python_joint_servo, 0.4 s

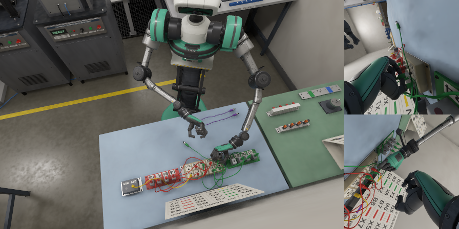R joints 44 20 -68 90 -8 -16 -28, 566 117 1046, 97 17 -17, -17 98 1, 15, tips 17 26 107, 17 68 108, 6 43 74, -10 40 66, -21 39 59. L joints 53 45 -76 57 -16 30 4, 644 258 915, 88 -7 -47, 9 100 1, 3, tips 18 -33 107, 18 -58 108, 7 -45 63, -10 -43 56, -22 -42 51. Torso joints 382. Base. Camera 946 79 2021, -46 -12 -88, -20 98 -3
right.servo_j([0.769, 0.344, -1.184, 1.565, -0.143, -0.277, -0.494])
right.gripper.move(0.015)
right.move_thumb(0.017, 0.026, 0.107)
right.move_index(0.017, 0.068, 0.108)
right.move_middle(0.006, 0.043, 0.074)
right.move_ring(-0.010, 0.040, 0.066)
right.move_little(-0.021, 0.039, 0.059)
left.servo_j([0.919, 0.788, -1.327, 0.994, -0.271, 0.531, 0.064])
left.gripper.move(0.003)
left.move_thumb(0.018, -0.033, 0.107)
left.move_index(0.018, -0.058, 0.108)
left.move_middle(0.007, -0.045, 0.063)
left.move_ring(-0.010, -0.043, 0.056)
left.move_little(-0.022, -0.042, 0.051)
torso.move(0.382)
base.move(0.000, 0.000, 0.000)

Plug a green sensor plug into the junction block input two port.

left.servo_j([0.903, 0.776, -1.316, 0.976, -0.266, 0.538, 0.046])
left.gripper.move(0.000)
left.move_thumb(0.018, -0.039, 0.104)
left.move_index(0.019, -0.051, 0.105)
left.move_middle(0.007, -0.044, 0.063)
left.move_ring(-0.011, -0.043, 0.056)
left.move_little(-0.021, -0.041, 0.052)
